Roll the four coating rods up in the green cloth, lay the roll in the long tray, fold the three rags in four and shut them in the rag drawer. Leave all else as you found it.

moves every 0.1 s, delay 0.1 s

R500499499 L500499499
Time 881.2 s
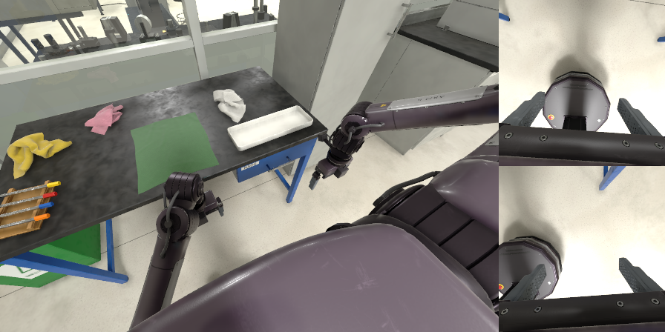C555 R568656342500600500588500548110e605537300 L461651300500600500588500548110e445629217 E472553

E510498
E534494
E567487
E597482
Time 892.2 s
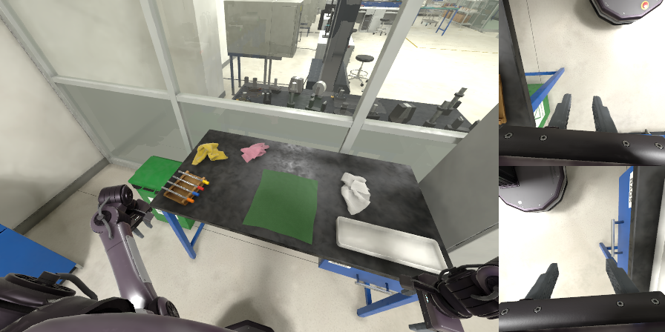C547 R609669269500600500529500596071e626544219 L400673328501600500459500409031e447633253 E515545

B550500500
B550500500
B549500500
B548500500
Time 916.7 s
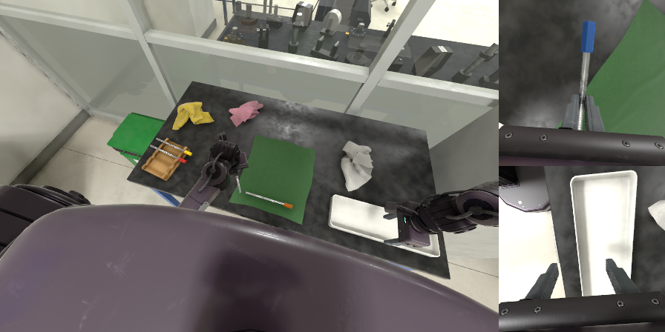C564 R609663272500600500529500596071e626538224 L484674331506597523597489523009e435626241 E515562

L523503488496484499500
L524503487496484499500
L525504485496483499500
L527505484496483499500
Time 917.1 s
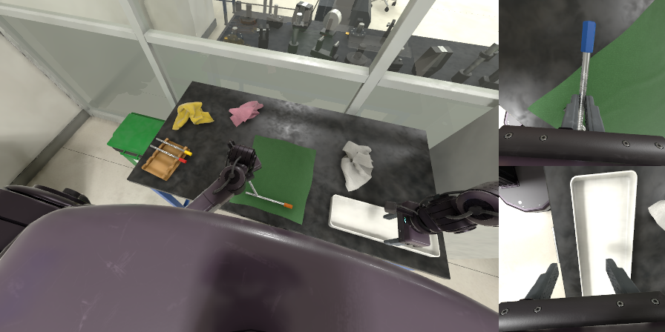C564 R609663272500600500529500596071e626538224 L497676325502598518585489551009e434626251 E515562

L527505484496483498500
L526505483496483498500
L525506483495483499500
L523507485495483499500
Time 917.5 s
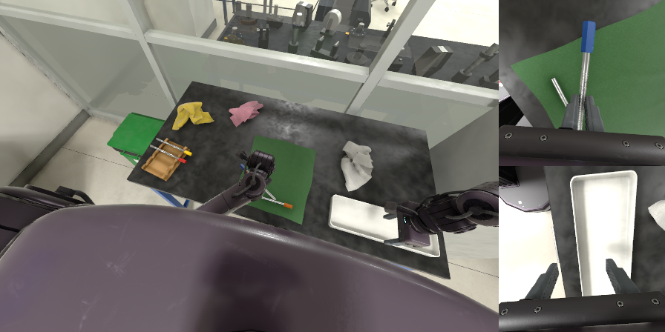C564 R608663272500600500529500596071e626538224 L507679318500599512571491570009e439626255 E515562

L521508486496483499500
L518508487496484498500
L514508489496483498500
L510508491496484499500
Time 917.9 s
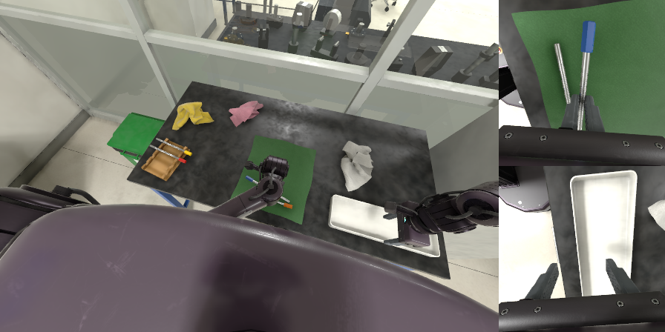C564 R608663272500600500529500596071e626538224 L517683313500600505550496587009e448626257 E515562

L506508494496486499500
L502509497497489499500
L500510498499494500500
L499510499
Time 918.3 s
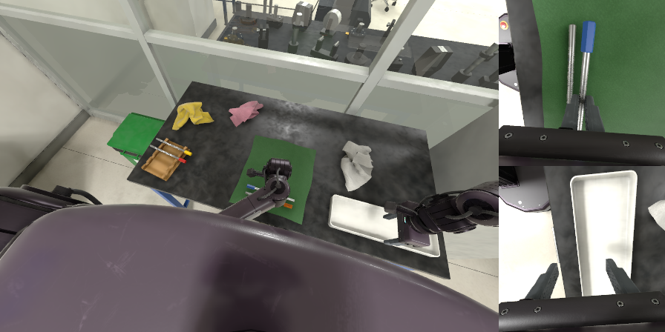C564 R608663272500600500529500596071e626538224 L519688311500600500531500595009e455626254 E515562

L499510499
L499509499
L499505500
L499503500
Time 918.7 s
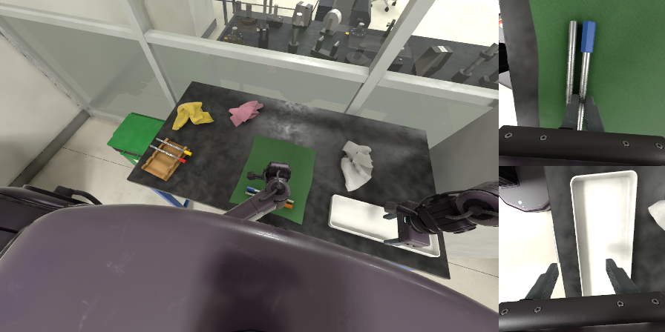C564 R608663272500600500529500596071e626538224 L519692311500600500531500595009e457625252 E515562

hold
hold
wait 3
L498499499
hold
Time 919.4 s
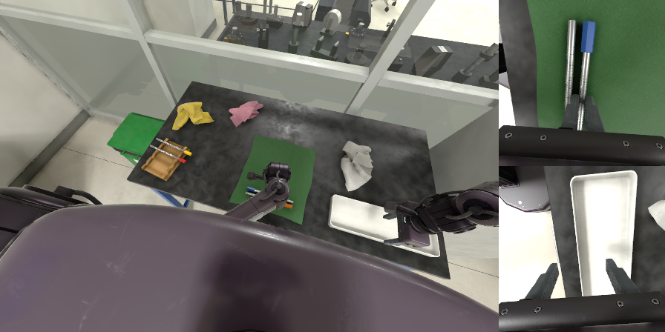C564 R608663272500600500529500596071e626538224 L519692311500600500531500595009e458625252 E515562

hold
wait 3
L499499500500500500505
hold
hold
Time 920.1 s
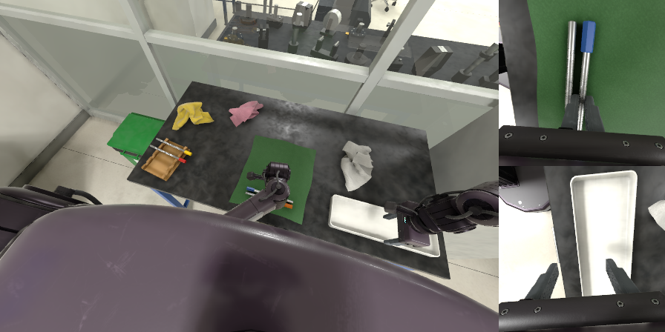C564 R608663272500600500529500596071e626538224 L519692311500600500531500595009e458625252 E515562

L499499500
hold
hold
hold
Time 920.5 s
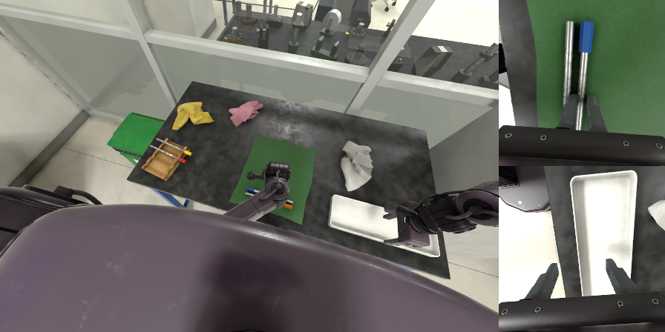C564 R608663272500600500529500596071e626538224 L519692311500600500531500595014e458625252 E515562

hold
L499497499
L499494499
L499490500
L499486500
L498485500
